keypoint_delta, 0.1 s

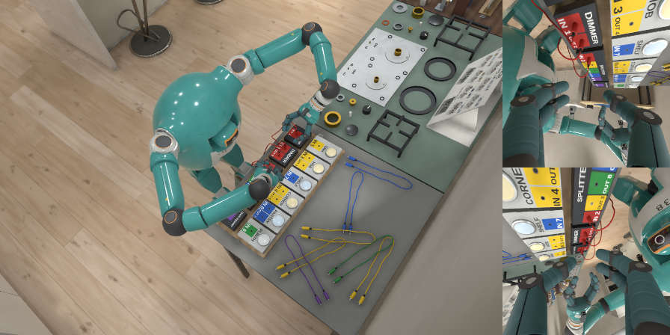R -97 1288 692, 12 70 70, -87 -27 42, 29, tips 0 -23 146, 12 22 147, -12 22 146. L -11 1290 845, -65 67 -34, 52 8 -85, 50, tips 0 34 146, 12 -33 147, -12 -33 147. Base. Camera 1475, -12 87 48, 99 13 0

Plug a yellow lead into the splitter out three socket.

R504494449498522471496517485t500500500i500500500m500500500 L504490496502500497498500505t500500500i500500500m500500500 B500500500
